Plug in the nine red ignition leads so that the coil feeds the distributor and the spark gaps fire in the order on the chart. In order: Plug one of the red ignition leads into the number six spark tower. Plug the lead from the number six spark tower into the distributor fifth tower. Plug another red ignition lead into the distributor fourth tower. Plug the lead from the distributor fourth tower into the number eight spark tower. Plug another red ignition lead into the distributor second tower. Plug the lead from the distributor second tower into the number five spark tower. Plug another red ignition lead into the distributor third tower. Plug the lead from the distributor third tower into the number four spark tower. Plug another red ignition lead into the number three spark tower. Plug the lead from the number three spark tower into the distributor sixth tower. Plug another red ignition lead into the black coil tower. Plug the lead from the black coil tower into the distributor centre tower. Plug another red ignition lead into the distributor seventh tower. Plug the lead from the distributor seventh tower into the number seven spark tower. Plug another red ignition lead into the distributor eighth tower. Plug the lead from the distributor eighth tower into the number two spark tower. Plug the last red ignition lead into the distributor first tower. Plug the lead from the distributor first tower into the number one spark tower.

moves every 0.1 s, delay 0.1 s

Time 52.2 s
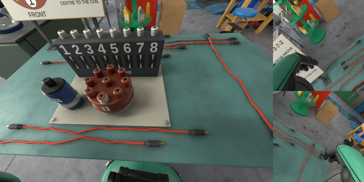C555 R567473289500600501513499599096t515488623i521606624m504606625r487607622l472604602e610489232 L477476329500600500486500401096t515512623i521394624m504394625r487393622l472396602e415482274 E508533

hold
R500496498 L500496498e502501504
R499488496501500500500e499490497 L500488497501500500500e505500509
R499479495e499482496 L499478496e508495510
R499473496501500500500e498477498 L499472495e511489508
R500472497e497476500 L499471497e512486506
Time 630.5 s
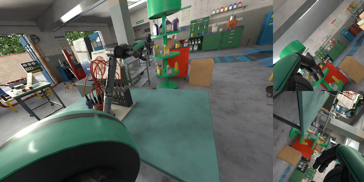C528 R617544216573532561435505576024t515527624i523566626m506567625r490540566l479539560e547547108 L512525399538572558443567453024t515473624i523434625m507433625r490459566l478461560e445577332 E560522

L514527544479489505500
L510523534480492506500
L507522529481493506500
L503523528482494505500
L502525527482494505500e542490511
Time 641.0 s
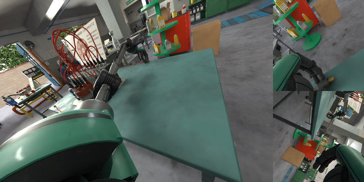C532 R598531208571532563433505574024t515527624i523566626m506567625r490540566l479539560e524516102 L496562439511599506453510412013t515468624i523439625m507440625r490459566l478461560e451537339 E560522

L500501500t500499500i500501500m500501500
L500502500t501490497i499504499m499505498r500500499l501500499
Lt502481493i499508497m499509495r500500497l501500497
Lt503474489i498512495m499513493
L500502500t503476490r500500497
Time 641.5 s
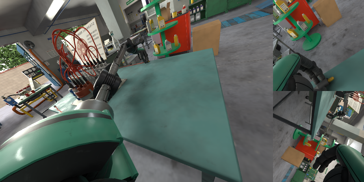C532 R599531208571532563433505574024t515527624i523566626m506567625r490540566l479539560e524516102 L497562439511599506453510412010t515466624i524441625m506441625r490459564l479461558e450537339 E560522

L500502500t502476490i498512495m499513494r500500497l501500498
Ll501499498
L500503501r500500497l500500498
Lr500500497l500500498
hold
Li498512496r500499497l500499498
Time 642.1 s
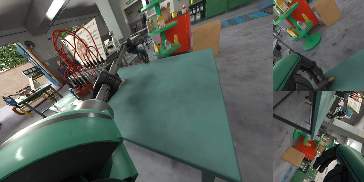C532 R598531208571532563433505574024t515527624i523566626m506567625r490540566l479539560e524516102 L497563439511599506453510412009t515465624i524441625m506441625r490460560l479460554e451537339 E560522

hold
hold
L504490498r499499499l500499499
L510479493
L522466485501501501500
L531461477r500499499l500499499
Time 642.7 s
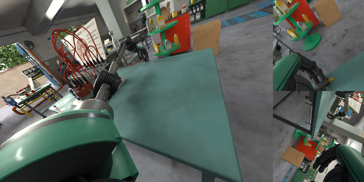C532 R598531208571532563432505574024t515527624i523566626m506567625r490540566l479539560e524516101 L498559437511599506453510412009t515465624i524441625m506441625r490458557l478459552e451536338 E560522

L540466471501502503500
L544477467502503504500
L547484464502504505500
L547486462502504505500
L546484461503504505500e516496501
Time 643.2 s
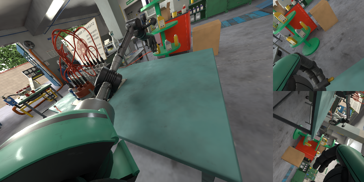C532 R598531208571532563433505574024t515527624i523566626m506567625r490540566l479539560e524516102 L516545424506599508450510414009t515465624i524441625m506441625r490457556l478458551e454535339 E560522

L544482460503504505500e518493500
L542479459503504505500e521492499
L539478457502504505500
L535478455502504505500
L531477452503505504500
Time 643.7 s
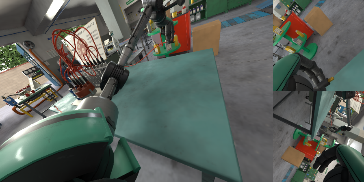C532 R599531208571532563433505574024t515527624i523566626m506567625r490540566l479539560e524516102 L541534401497599514442510419009t515465624i524441625m506441625r490457556l478458551e464532339 E560522

L526478448503506504500
L522480446503506504500
L519482444503506505500e514490496
L516484445502506504500
L512487457501505503500
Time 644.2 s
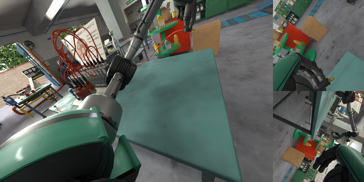C532 R599531208571532563433505574024t515527624i523566626m506567625r490540566l479539560e524516102 L554523373491597521434510426009t515465624i524441625m506441625r490457556l478458551e473528337 E560522

L507492471501503502500
L503496486t502476491i497513495
L501499496500501501500
hold
hold
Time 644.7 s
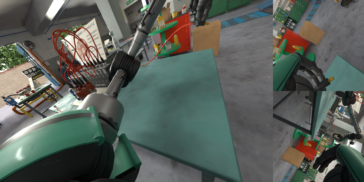C532 R599532208571532563433505574024t515527624i523566626m506567625r490540566l479539560e524516102 L558520360489597524430510429009t515466624i523441625m505442625r490457556l478458551e477526336 E560522

hold
hold
L499499500
hold
L499499500
L499499500
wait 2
R500499500 L500500500
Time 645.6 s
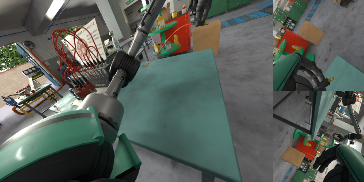C532 R599532208571532563433505574024t515527624i523566626m506567625r490540566l479539560e524516102 L557520360489597524430509430009t515466624i523441625m505442625r490457556l478458551e477526336 E560522

R499497499
R499495499e499494500 L500501500e497497500
R499493499e499489500 Lt501476490e495494499
R499491500e500486499 Le494493499
R499490500e501486499 Le495493498
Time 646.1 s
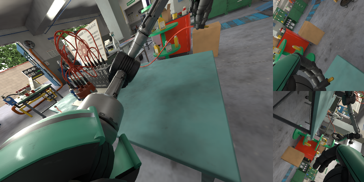C532 R599532208571532563433505574024t515527624i523566626m506567625r490540566l479539560e524516102 L559522360489597524429509430009t514466624i523441625m505441625r490457556l478458551e477527336 E560522

R500489500500500499500e501484498 Le494492498
R500487499e501482498 L500501500e493490498
R500485499e502480497 L500501500e492489497
R499484499e502479497 Le491487497
R499483500e502477497 Le490486497
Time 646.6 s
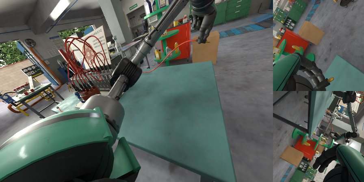C531 R603534210572531562433506574024t515527624i523566626m506567625r490540566l479539560e527516103 L564531362489597524429509430009t514466624i523441625m505441625r490457556l478458551e479531338 E560522

R499482500e503477497 Le491485496
R500481500e503476497 Le491484496
R500480499e503475497 Le491483496
R499479499e503475497 Le491483495
R499478500e503474497 Le491482495
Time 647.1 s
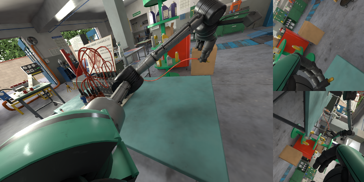C529 R609539212573531561434506575024t515527624i523566626m506567625r490540566l479539560e534520106 L572547366490597524428509431009t514466624i523441625m505441625r490457556l478458551e482539340 E560522

R500478500e503474498 Le491482495
R500478500e502475498 Le492483495
R500477500e502476498 Le493483495
R500476500e502476498 L500500500e494483495
R500476500e502477498 Le494483495
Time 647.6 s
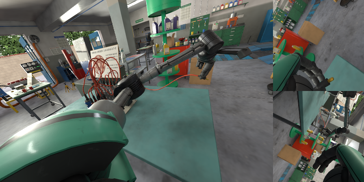C528 R616542216573531560435506576024t515527624i523566626m506567625r490540566l479539560e541522108 L580562369490597524427509432009t514466624i523441625m505441625r490457556l478458551e485544342 E560522

R500479500e502478498 Le495484495
R500480500e502479498 Le495484495
R500481500e502479498 L500499500e496484495
R500480500e502479498 Le496483495
R500479500e502479499 Le496483495
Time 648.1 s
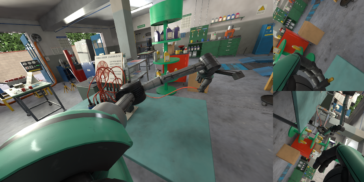C526 R621544218574531560435505576024t515527624i523566626m506567625r490540566l479539560e546522110 L586574372490597524427509432009t514466624i522441625m505441625r490457556l478458551e489548342 E560522

R500480500e501480499 Le497484495
R500481500e501481499 Le497486495
R500482500e501482499 Le498486495
R500482500e501482499 Le498485495
R500484500e502483499 L499499500e498485495
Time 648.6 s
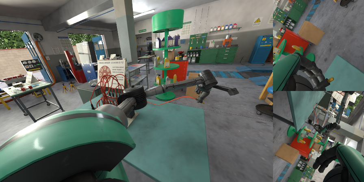C525 R626546221574531560436506576024t515527624i523566626m506567625r490540566l479539560e552525112 L592588374490597524427509432009t514466624i522441625m505441625r490457556l478458551e493553343 E560522

R500486500e502483499 Le498485495
R499487500e501484499 Le499487495
R500488500e501487499 Le500490496
R500490500e501490500 L500499500e500492497
R500492500500500501500e500492500 Le499494498
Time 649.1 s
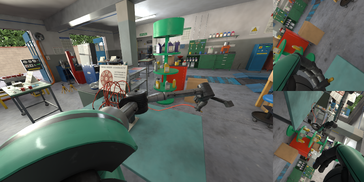C524 R630549223574531560436506576024t515527624i523566626m506567625r490540566l479539560e556527114 L595597376490597524427509433009t514466624i522441625m505441625r490457556l478458551e496555342 E560522

R500493500e500493500 L500498500
R500495500e500495500
Re500495501
hold
hold
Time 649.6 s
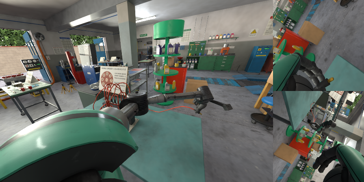C524 R631550224574532560436505576024t515527624i523566626m506567625r490540566l479539560e557526115 L596600377490597524427509433009t514466624i522441625m505441625r490457556l478458551e497556342 E560522

hold
hold
B498498501
B494493502
B489487503
B484481504
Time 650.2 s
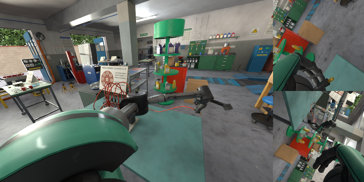C524 R631549223574532560436505576024t515527624i523566626m506567625r490540566l479539560e557526114 L596601377490597523427509432009t514466624i522441625m505441625r490457556l478458551e497556342 E560522

B480476506
B476471507
B472467508
B470464509
B468462510
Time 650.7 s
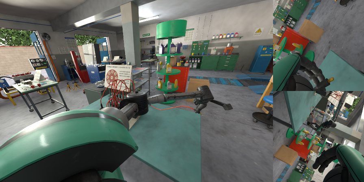C524 R631550223574532560436505576024t515527624i523566626m506567625r490540566l479539560e557526116 L596600377490597524427509433009t514466624i522441625m505441626r490457556l478458551e498556344 E560522

B467461510
B466460510
B467461509
B469462509
B471465508
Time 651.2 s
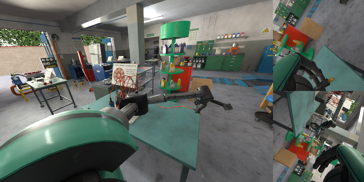C524 R631549224574532560436505577024t515527624i523566626m506567625r490540566l479539560e558526117 L596600377490597524427509433009t514466624i522441625m505441626r490457556l478458551e498556345 E560522

B473469508
B477473507
B482477506
B486483504
Lt503477491m500514493 B490489502
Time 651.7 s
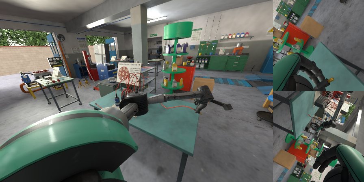C524 R631549224574532560436505576024t515527624i523566626m506567625r490540566l479539560e558526116 L596600377490597524427509433009t514466624i522442625m505441626r490457556l478458551e498556344 E560522

hold
hold
hold
hold
hold
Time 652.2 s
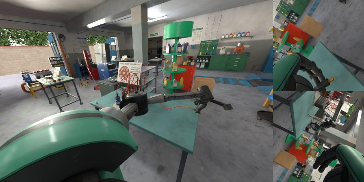C524 R631549223574532560436505576024t515527624i523566626m506567625r490540566l479539560e557526114 L596600377490597524427509433009t514466624i523442625m506441625r490457556l478458551e497556341 E560522

hold
hold
hold
L499487501499500499500
L495474498497499498500
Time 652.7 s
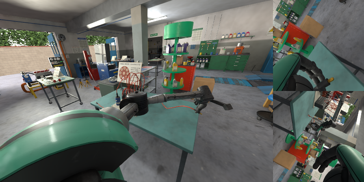C524 R631549224574532560436505576024t515527624i523566626m506567625r490540566l479539560e557526115 L596600377490597524427509433009t514466624i523442625m506441625r490457556l478458551e497556342 E560522

L479473486491498498500
L461484474485497499500
L448497469484498499500
L444508470485499500500e444496509
L442515472487499501500
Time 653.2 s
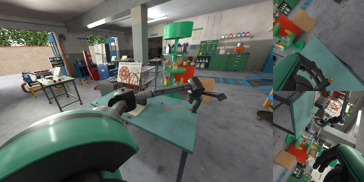C524 R631549224574532560436505576024t515527624i523566626m506567625r490540566l479539560e557526115 L580592366493600504429498430009t514466624i523442625m506441625r490457556l478458551e483554346 E560522

L441516475490499503500
L439516479493499505500
L438515484496499506500
L439514494501498508500
L441511504506498510500
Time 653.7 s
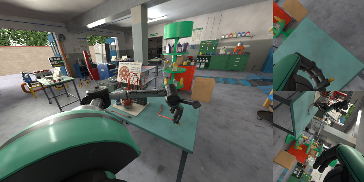C524 R631549223574532560436505576024t515527624i523566626m506567625r490540566l479539560e557526115 L548599355488599493431486429009t514466624i523442625m506441625r490457556l478458551e453549346 E560522

L443509515511499512500
L446507524515501513500
L448504531518502512500
L448501535520503512500
L449497537522504511500
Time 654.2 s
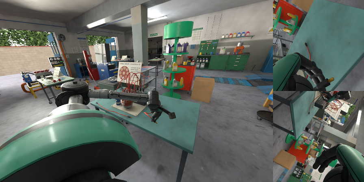C524 R631549224574532560436505576024t515527624i523566626m506567625r490540566l479539560e557526115 L518603367469593518433491426009t514466624i523442625m506441625r490457556l478458551e434539338 E560522

L450494538522505511500e475481479
L452492540523506511500
L455491543524508511500
L460492546524510511500
L464493550523511511500
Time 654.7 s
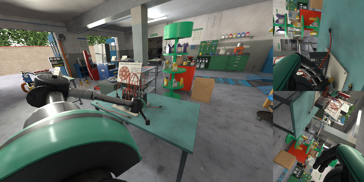C524 R631550224574532560436505576024t515527624i523566626m506567625r490540566l479539560e558526115 L493599391457570557425507434009t514466624i523442625m506441625r490457556l478458551e422529328 E560522

L468495553522513511500
L471497555521514511500
L473499556521515511500
L475501556520517511500
L479505555517518511500
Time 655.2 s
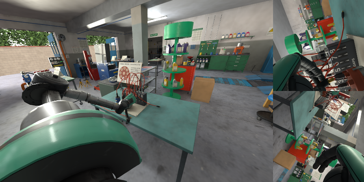C524 R631550224574532560436505576024t515527624i523566626m506567625r490540566l479539560e557526115 L477596421465533588409512459009t514466624i523442625m506441625r490457556l478458551e421527326 E560522

L481508553515518511500
L485514549513518510500
L489519543510517509500
L495519531506513506500
L499514518503508503500
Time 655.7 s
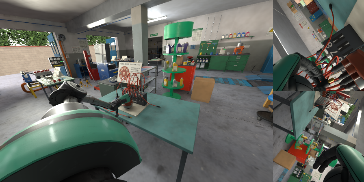C524 R631550224574532560436505576024t515527624i523566626m506567625r490540566l479539560e557526115 L469602447491506599400500491009t514466624i523442625m506441625r490457556l478458551e429539335 E560522

L501507507501504501500
hold
hold
hold
hold
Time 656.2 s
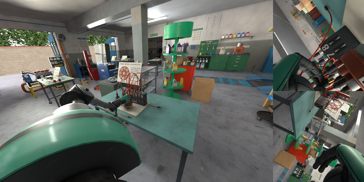C524 R631550224574532560436505577024t515527624i523566626m506567625r490540566l479539560e557526115 L470604450496505600400499496009t514466624i523442625m506441625r490457556l478458551e434544338 E560522

L501502502499500498500
L502505502499501497500
L502507502498501496500t504477491i499512495
L502507502498500496500
L501505501
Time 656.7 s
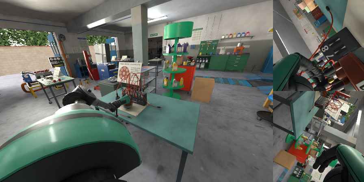C524 R631550224574532560436505576024t515527624i523566626m506567625r490540566l479539560e557526115 L470607450497507600400503497009t514466624i523442625m507441625r490457556l478458551e436546339 E560522

L501503500
L500503500
L500503500
L500504500
L500505500
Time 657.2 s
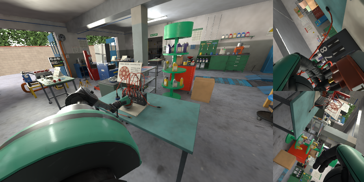C524 R631550224574532560436505576024t515527624i523566626m506567625r490540566l479539560e557526115 L471609451497508600400504497009t515466624i524442625m507442625r490457556l478458551e438548340 E560522

hold
hold
hold
L500504500499501499500t505472488i497513494m499516491
L499506501498501498500t505469487i497515494m499517491
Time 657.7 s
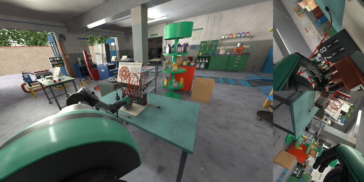C524 R631550224574532560436505577024t515527624i523566626m506567625r490540566l479539560e557526115 L471610451497507600400505497009t514466624i524442625m507442625r490457556l478458551e438549340 E560522

L499508501496500497500t505468486
L499508501496500497500
L499508500497500498500t506468485
hold
hold
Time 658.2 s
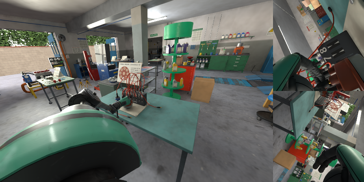C524 R631550224574532560436505577024t515527624i523566626m506567625r490540566l479539560e557526115 L470611451498511599400509497009t514466624i523443625m510442625r490457556l478458551e439550341 E560522

hold
Lt507468485m495517491
L500508501498500500500
L499510501496500498500
L499512501495500497500
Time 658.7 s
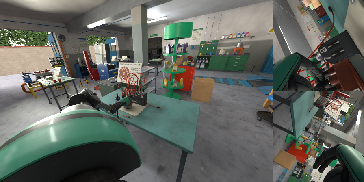C524 R631550224574532560436505577024t515527624i523566626m506567625r490540566l479539560e557526115 L470611452498512599401510497008t514466624i523443625m510442625r490457556l478458551e439550341 E560522

L499513501495500498500t509468485m495518490
L499513501496500499500
hold
L500509501
Lt512468485i498514494m501517491
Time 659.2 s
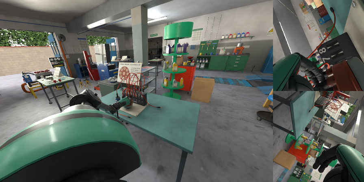C524 R631550224574532560436505577024t515527624i523566626m506567625r490540566l479539560e557526115 L470613452499515599401514496009t512466624i523443625m504442625r490457556l478458551e440551342 E560522

hold
hold
Lm496519490
L500508501499500502500
L500506501502500504500
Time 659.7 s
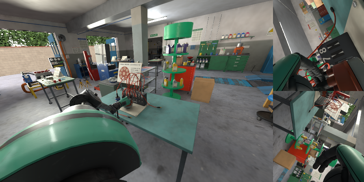C524 R631550224574532560436505577024t515527624i523566626m506567625r490540566l479539560e557526116 L470613452498515599401514496008t513466624i524443625m508441625r490457556l478458551e440551342 E560522

L500503500504500506500t512468485
L501500500505500507500
L501499500504500506500
hold
hold
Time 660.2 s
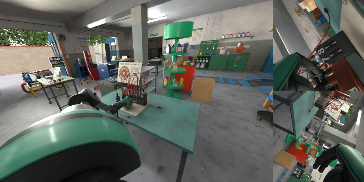C524 R631550224574532560436505576024t515527624i523566626m506567625r490540566l479539560e557526115 L471612451497508600400504497009t515466624i524443625m507442625r490457556l478458551e440550341 E560522

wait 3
L500499500m498517491
hold
hold
Lt509467484m504513493
hold
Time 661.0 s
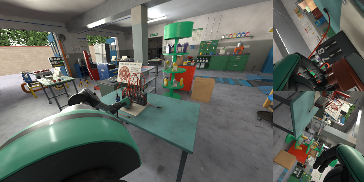C524 R631550224574532560436505577024t515527624i523566626m506567625r490540566l479539560e557526115 L470612451497508600400504497008t516466624i524443625m501444624r490457556l478458551e439550341 E560522

Lt506474490i497512496m503510495
Lt501491497i499504498m500504498
Lt499501500i500500499m497501500
Lt499501500i500499500m497500500
Lt500501500i500498500m497499500
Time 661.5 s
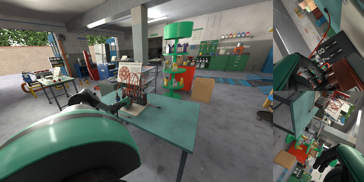C524 R631550224574532560436505577024t515527624i523566626m506567625r490540566l479539560e557526115 L471612451497508600400504497010t516468625i524442625m503443625r490457556l478458551e439550341 E560522

Lt500501499i500497500m499498499
Lt500504499i500495500m500494499r500501502l500501502
Lm502494500r500501504l500501503
L500499498t500502500m504495501r500503505l501502506
L500499488t500499500m504498501r500501506l500501503
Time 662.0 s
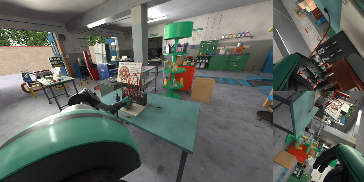C524 R631550224574532560436505576024t515527624i523566626m506567625r490540566l479539560e557526115 L471612451497508600400504497020t515472624i524437625m501438624r490458558l478459552e439550341 E560522

L501498474500501498500m503499501r500500504l501502503
L507497457498501496500m502499500r500499503l501501503
L516497444496500494500t500501500i500498500m502498500r500500502l501501503e474475485
L528498441494498492500m501498500r500500502e477479484
L537500444492498490500l500500501
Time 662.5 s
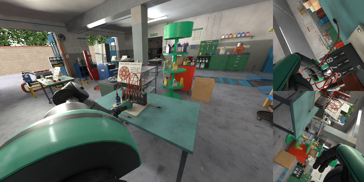C524 R631549224574532560436505577024t515527624i523566626m506567625r490540566l479539560e557526115 L475611431498512599401511497022t515472624i524435625m506435625r490459565l479461559e430540336 E560522

L543500449491498489500r500500501
L547501452490499488500
L551501455488499488500
L552501458487499488500
L554500460486500488500
